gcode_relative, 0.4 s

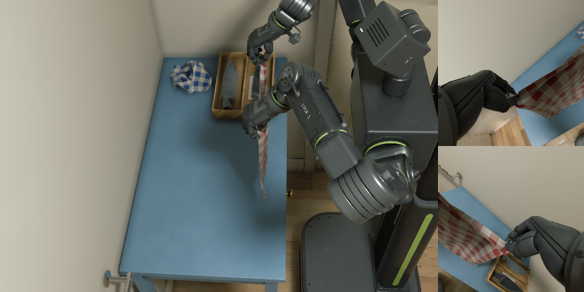R 375 -134 1197, -6 0 -100, 100 -1 -6, 0, tips 14 40 102, 18 50 106, 3 46 104, -10 43 102, -24 44 91. L 376 100 1197, -5 0 -100, -100 0 5, 0, tips 15 -39 102, 18 -48 105, 4 -44 104, -10 -41 103, -23 -43 92. Base. Camera 338 872 2154, 11 -60 -79, -99 -8 -8

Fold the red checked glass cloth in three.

G4 P0
